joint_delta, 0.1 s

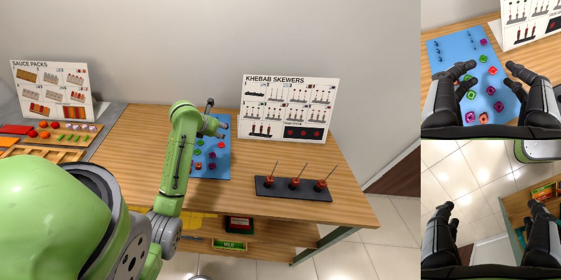R joints 40 -13 41 80 127 140 -3, 369 -438 760, 0 0 -100, 0 100 0, 126, tips 18 -74 147, 18 74 147, -18 74 147, -18 -74 147. L joints 15 -22 73 82 46 -109 114, 585 279 1017, 71 -1 -71, -1 -100 1, 51, tips 18 33 146, 18 -33 146, -18 -33 146, -18 34 147. Torso joints 657. Base. Head 29 46. Camera 103 38 1505, 61 33 -72, 48 -88 0

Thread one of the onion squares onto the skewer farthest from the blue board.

R500500500500499500500500i500500500m500500500 L567568436435524568391501t500500500i500500500m500500500r500501500 B500500500 E499500
